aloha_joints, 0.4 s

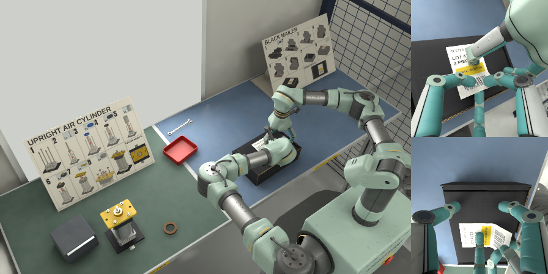R joints 87 39 -89 90 -129 109 44, 545 -239 91, 1 -3 -100, -88 48 -2, 78, tips 0 -48 147, 41 24 147, -39 24 145. L joints 83 2 -96 102 -159 79 17, 499 -182 100, 49 -43 -75, 16 -81 57, 17, tips 0 16 133, 14 -8 132, -15 -9 133. Torso joints 330. Base. Camera -162 649 1318, 54 -40 -75, -58 -81 2
[1.449, 0.033, -1.676, 1.785, -2.773, 1.384, 0.295, 0.12, 0.000, 0.016, 0.133, 0.014, -0.008, 0.132, -0.015, -0.009, 0.133, 1.514, 0.688, -1.561, 1.571, -2.256, 1.903, 0.767, 0.55, 0.000, -0.048, 0.147, 0.041, 0.024, 0.147, -0.039, 0.024, 0.145, 0.330, 0.000, 0.000, 0.000]

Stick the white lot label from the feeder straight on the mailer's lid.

[1.453, 0.030, -1.683, 1.819, -2.792, 1.412, 0.318, 0.13, 0.000, 0.017, 0.133, 0.014, -0.008, 0.132, -0.016, -0.009, 0.132, 1.507, 0.679, -1.579, 1.568, -2.274, 1.904, 0.776, 0.58, 0.000, -0.047, 0.146, 0.042, 0.024, 0.146, -0.046, 0.025, 0.148, 0.330, 0.000, 0.000, 0.000]
